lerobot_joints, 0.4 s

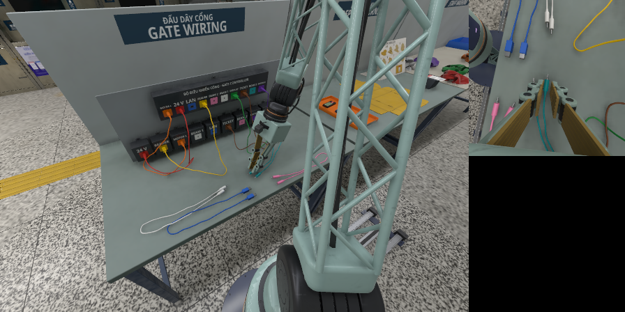R joints 31 26 134 27 33 -148, 478 -168 39, -2 30 -95, 100 5 -1, 17. Torso joints 18. Base. Head -29 44. Camera 52 170 630, 62 -35 -70, -48 -88 0
{"j1.pos": 30.6, "j2.pos": 26.1, "j3.pos": 134.1, "j4.pos": 27.0, "j5.pos": 32.9, "j6.pos": -147.8, "grip.pos": 10, "t1.pos": 17.6, "forward.pos": 0.0, "left.pos": 0.0, "turn_left.pos": 0.0, "pan.pos": -28.9, "tilt.pos": 44.5}

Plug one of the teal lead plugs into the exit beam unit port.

{"j1.pos": 30.7, "j2.pos": 27.2, "j3.pos": 134.5, "j4.pos": 28.0, "j5.pos": 31.1, "j6.pos": -149.0, "grip.pos": 10, "t1.pos": 17.7, "forward.pos": 0.1, "left.pos": 0.0, "turn_left.pos": 0.0, "pan.pos": -29.0, "tilt.pos": 44.5}
